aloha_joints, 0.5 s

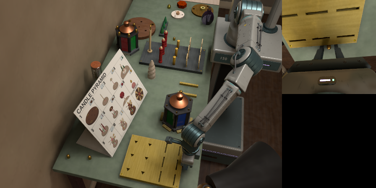R joints -2 82 -42 49 49 62 57, 723 -166 15, -1 0 -100, -100 0 1, 35. Torso joints 609. Base. Camera 1329 -210 1145, -63 -16 -76, -24 97 0
[-0.032, 1.438, -0.736, 0.861, 0.848, 1.085, 0.989, 0.32, 0.609, 0.000, 0.000, 0.000]

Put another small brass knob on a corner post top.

[-0.034, 1.433, -0.731, 0.875, 0.853, 1.072, 0.980, 0.00, 0.609, 0.000, 0.000, 0.000]
